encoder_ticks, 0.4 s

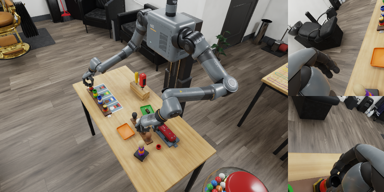R joints -1 26 -12 88 0 -64 59, 514 -387 85, -7 9 -99, 76 -64 -12, 23, tips 17 26 123, 25 66 124, 6 66 124, -13 42 57. L joints -13 61 8 119 77 -65 -24, 469 370 288, 0 0 -100, -76 65 0, 58, tips 17 -10 124, 27 -84 125, 6 -85 125, -13 -40 66. Torso joints 835. Base. Camera 813 811 1064, -42 -59 -69, -82 57 1
2039,2345,1906,3054,2054,1325,2717,23,17,26,123,25,66,124,6,66,124,-13,42,57,1905,2737,2135,3407,2920,1314,1776,58,17,-10,124,27,-84,125,6,-85,125,-13,-40,66,835,0,0,2048

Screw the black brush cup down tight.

2173,2191,1979,2884,1865,1045,3200,8,25,72,98,23,42,114,6,41,112,-13,41,58,1907,2736,2132,3407,2918,1314,1777,58,17,-10,124,27,-84,125,6,-85,125,-13,-40,66,836,0,0,2048
